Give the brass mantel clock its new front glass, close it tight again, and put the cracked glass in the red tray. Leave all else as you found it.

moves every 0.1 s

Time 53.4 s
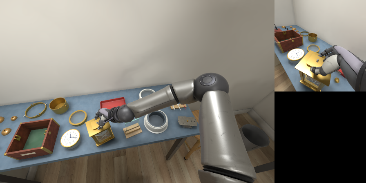C548 R452633320446579470451500587024t513514605i513564605m505537559r492534552e552562309

Rt500508499i501489498r500500498
Ri501489498m500500497r500500498
Rt500509499r500500498
R500498499m500500498r500500498
R500492499m500500498r500501498
R499484499
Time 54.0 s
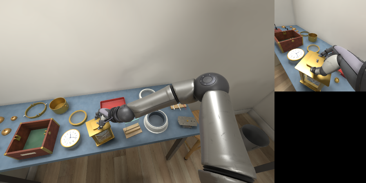C548 R452633320446579470451500587025t513513605i513564605m505537555r492534549e552561309

R499475499t501511498i501488498m500501498r500501498
R500469499t502514498i501486498
R500465499t503517497i502483497r500501499
R501464500500501500500t503519497i503481496e501467488
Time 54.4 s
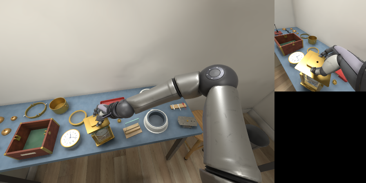C548 R452624320446579470451500587025t512513604i512564605m505538553r492535547e552552307

R510470507500506500500t503522495i503479494
R520480516500511500500t503524494i503477493
R530494524500517500500
R534505529500520500500i502477494
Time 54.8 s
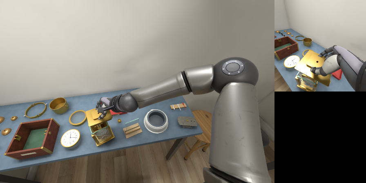C548 R458616325443579477462500592025t512513604i514563605m505538553r492536547e557546303

R536512531500522500500
R536514531500522500500
R537514531500522500500
R537514531501522500500
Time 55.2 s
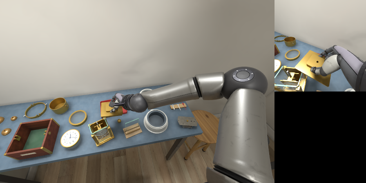C548 R471621337439579492488500599025t513513604i512564605m505538553r492536547e566553302

R536514531501522499500
R536514531500522499500e513517498
R535514531500522500500
R536513531500522500500
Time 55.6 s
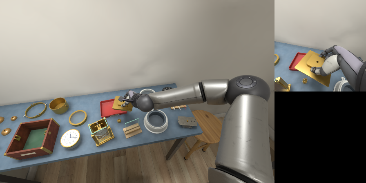C548 R484627349439579509515500599025t513513604i512564605m505538553r492536547e571558301

R535514530501522500500
R535515530501522500500
R532524528500521500500
R528534525500518500500
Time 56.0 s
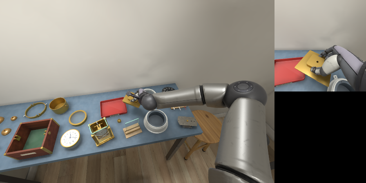C548 R495632360443579523538500593025t513513604i512564605m505538553r492536547e572563302

R519547517500512499500
R510554508500507499500
R504556502
R501551499e488536505
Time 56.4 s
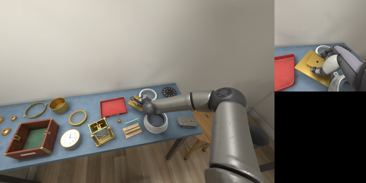C548 R502652366447579531551500586025t513513604i512564605m505538553r492536547e567574305

R500540498
R500527498
R499514498
hold
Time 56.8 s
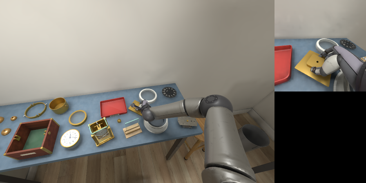C548 R502664366447579531551500586025t513513604i512564605m505538553r492536547e564582306

Rt504523495
hold
hold
R499500499t501512498i501488498
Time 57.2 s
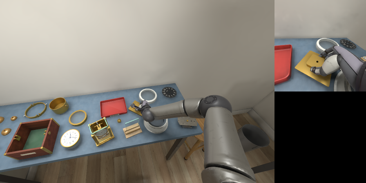C548 R502664366448579531551500586025t513513604i513564605m505538553r492536547e564582306

Rt499500500i499500500
Rt499499500i500502500
R500498499t499498500i500503500
R500493499t500497500i501503500
R500486499t500493500i500507500m500499502r500499502
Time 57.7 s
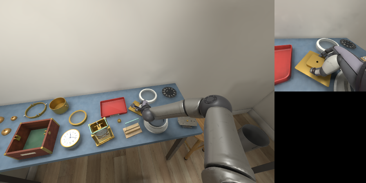C548 R502664366447579531551500586030t513510605i512567605m505538553r492536547e565582306

R499476499t500489500i500512500m500499506r500499504
R499468499m500499506r500498505
R499465499t500495500i500505500m500500505r500499505
R499468499t500499500m500500504r500499504
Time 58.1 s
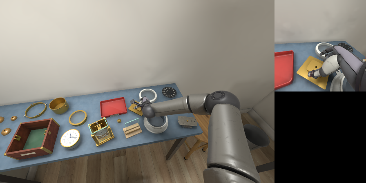C548 R502654366447579531551500586045t513500605i512579606m505536559r492534552e567576305

R499478499r500500503
Rm500500502
hold
hold
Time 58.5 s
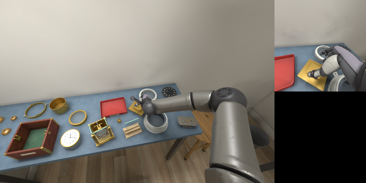C548 R502649366448579531551500586045t513500605i512579606m505536562r492534555e568572305

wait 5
Ri501500500m500500501
Rt500498500i502503500m500501510
Rt500494500i505507500m499512530
Rt500491499i505509499m499531539
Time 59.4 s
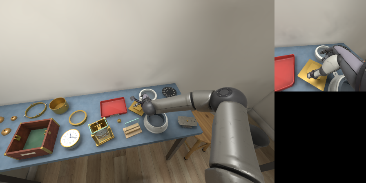C548 R502649366447579531551500586055t513495605i516585606m504541585r492534555e568572305

Rt500492499i505506499m500548530
Ri503503499m501536514
Rm501524501
Rt500499500
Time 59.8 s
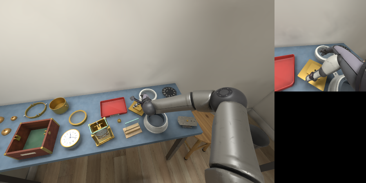C548 R502649366447579531551500586081t513490603i520587605m505586606r492534555e568572305

hold
hold
hold
hold
R493495493501496499500t500508501i500492500m500491500
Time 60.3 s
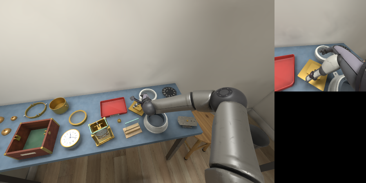C548 R502649366447579531551500586081t513490603i520587605m505589605r492534555e568572305

R487490485501491498500t500512501i500489500m500487500
R479484475502486496500t500514501i500489500m500488500e503491498
R475481469502482495500t500512500i500489500m500488500e502487498
R471479465502480494500t500512500i500488500m500488500e501484498
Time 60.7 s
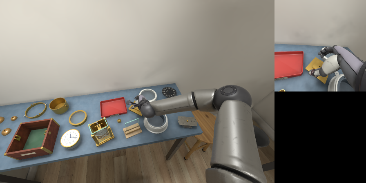C548 R496645359447581525538497592057t513505605i520573606m505574605r492534555e569569304

R470478463501479494500t500512500i500489500m500488500e497481499
R469478462501478493500t500512500i500488500m500488500e496480499
R469478462502478493500t500510500i500488500m500488500
R469478462502478493500t500510500i500494500m500493500
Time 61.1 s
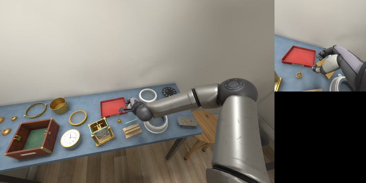C548 R484636344449585511509492599024t513520605i520556606m505557605r492534555e568562304

R469478463502478494500t500504500i500495500m500495500
R469477463501478494500t500504500m500497500
R468478462501478494500t500503499i500497499
R468478462502478494500t501511497i500494498m500494498r500500499
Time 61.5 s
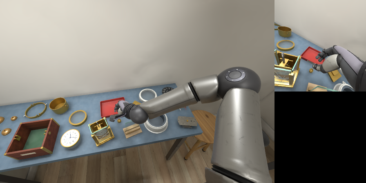C548 R474628330454589500481491598014t513525604i520552605m505553605r492534555e562553304

R469479462502478494500t500502500i501500500m500499500r500500501
R470483464502479494500t500499501i500502501r500500501
R473491468501481494500e476482498
R481505478501487496500i500501500
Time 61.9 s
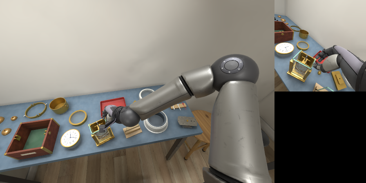C548 R464624318462592491457491590013t513527605i520553606m505552605r492534556e554544303

R490515488
R496515496
R499508499
R500502500500500500500
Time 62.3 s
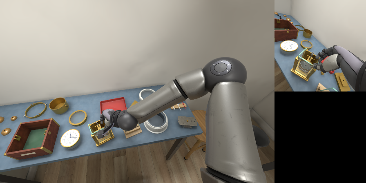C548 R462628316463592490454491588013t513526605i520553605m505552605r492534556e551547305

R500500499
hold
hold
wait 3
R497505499
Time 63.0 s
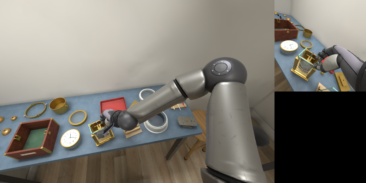C548 R463628316463592490454491588013t513526605i520553605m505552605r492534556e551547305

R495511499
R493516498500499501500
R492517498
R492517498
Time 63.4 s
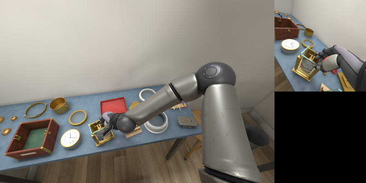C548 R460634316462592490453491588013t513526605i520553605m505552605r492534556e549551307

R493516498
R494514497
R495512497
R496507498
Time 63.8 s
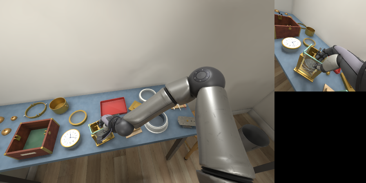C548 R458639315462592490453491588013t513526605i520553605m505552605r492534556e546556309

hold
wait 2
Rt500505500i500496500m500496500
Rt500506500i500495500m500495500
Rt500506500i500495500m500495500
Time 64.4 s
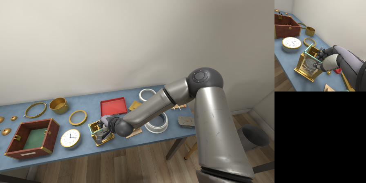C548 R458639315462592490453491588007t513530605i520550605m505549605r492534556e546557309

Rt500506500i500495500m500495500
Rt500501500i500495500m500495500
Ri500494500m500495500
Rt501511496i499496498m500497498r500500499
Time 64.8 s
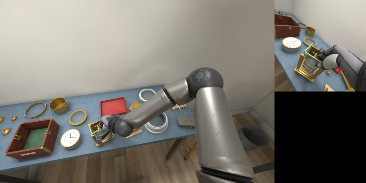C548 R458639315462592490453491588001t513532605i520545606m505545606r492534556e546557309

Rt502522491i498493496m500494495r500500497
Rt503529486i497491494m499491493
Rt503526487m499490494r500500497
Rt503525488i497489495
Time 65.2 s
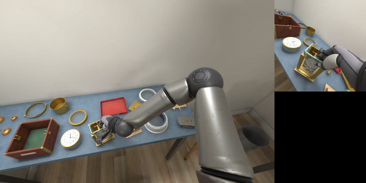C548 R458639315462592490453491588000t512535604i520545605m504545605r492534553e546557309

Rm501489494r500500498
Rr500500498
hold
Rr500497501
Rr500498502
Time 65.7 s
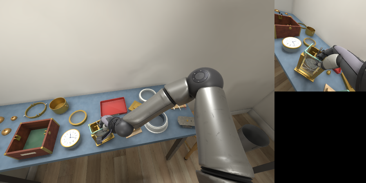C548 R458639315462592490453491588000t513534604i520544605m507544604r492532551e546557309

Rr500498502
Rr500498502
hold
Rr500498502
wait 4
R499491500
R499480500
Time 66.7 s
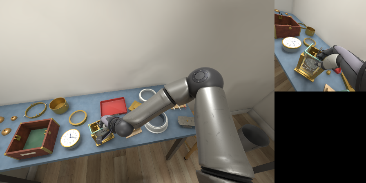C548 R458638315462592490453491588000t513534604i520544605m507544604r492529555e546557309

R499466500
R499457500e506463486
R499451500e507458481
R499448499e507456477
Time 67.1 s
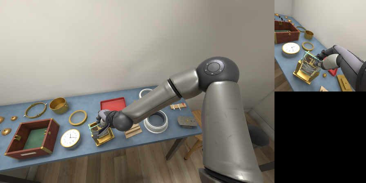C548 R458625315462592490453491588000t513535604i521545605m507544605r492529555e548545305

R499447499e505454472
R499445499499500500500e504453467
R499442500499501500500e502452461
R499441502499503500500e500453456
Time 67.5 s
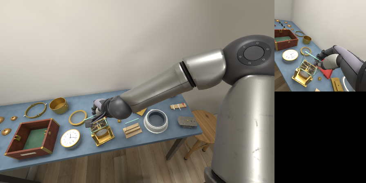C548 R458606315462592489454491588000t513535604i521545605m507544605r492529555e549528294

R499453507498509501500e496465464
R499469513496515502500
R499486517494520502500
R499495520494521503500
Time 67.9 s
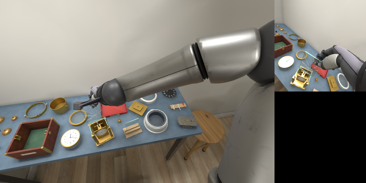C548 R458593320459591491468494594000t513535604i521545605m507544605r492529555e547519284

R499499519494521503500
R499500519494521503500
R499501518494521502500
R499502519494521502500
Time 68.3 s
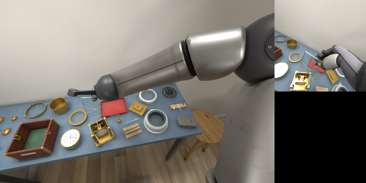C548 R458593327454589496493501600000t513535604i521545605m507544605r492529555e543519285

R498504519494521502500
R499507519494521502500
R499510518494521502500
R499512518495521502500
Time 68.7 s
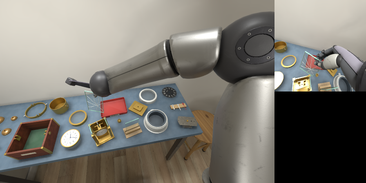C548 R458595334452588501519509598000t513535604i521545605m507544605r492529555e537520287

R499515518495521503500
R499517519495521503500
R499519519494521503500
R499519519494521502500
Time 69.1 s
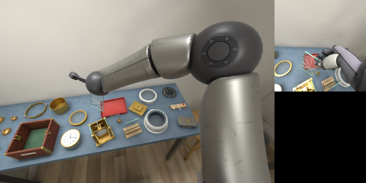C548 R457602341450586508543517589000t513535604i521545605m507544605r492529555e530524290

R499519518494521502500
R498519518494521502500
R499519518494521502500
R499519518495521502500
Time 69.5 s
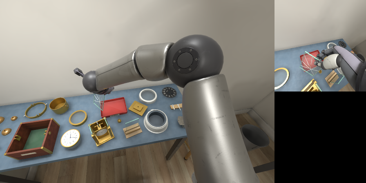C548 R457609348451586514564525573000t513535604i521545605m507544605r492529555e523531295

R499518518495521503500
R498518519495521503500
R499518519494521503500
R499519518494521502500
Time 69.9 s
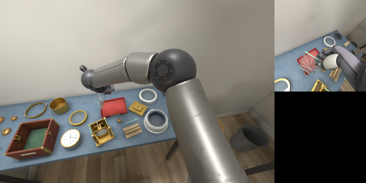C548 R457615355452585521579532552000t513535604i521545605m507544605r492529555e517539299

R499519518494521502500
R498521517495521502500
R499528516495519502500
R499536513496515502500
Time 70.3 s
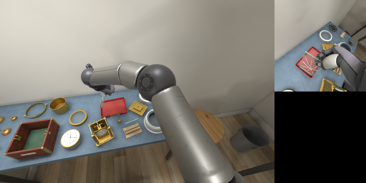C548 R456624362456586526589537528000t513535604i521545605m507544605r492529555e511551302

R499536507498509502500
R500530503
R500518500
R500507499500500500500
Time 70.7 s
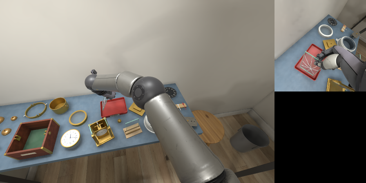C548 R456635364457586528590539520000t513535604i521545605m507544605r492529555e508560303

hold
hold
R500499499
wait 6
R501499499
hold
hold
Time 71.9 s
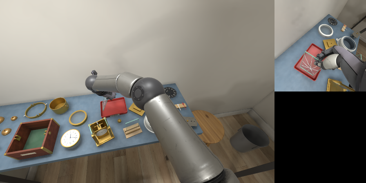C548 R457636364457586528590538520000t513535604i521545605m507544605r492529555e508561303

hold
R499506498500500502500
R497514497500499504500
R497521497500499504500
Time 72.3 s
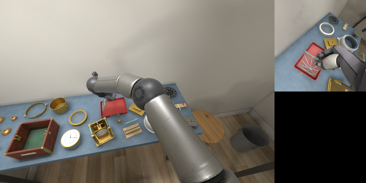C548 R456639364455585527589541520000t513535604i521545605m507544605r492529555e508562304

R498523498500499504500
R499521499
R499516499
R500509499
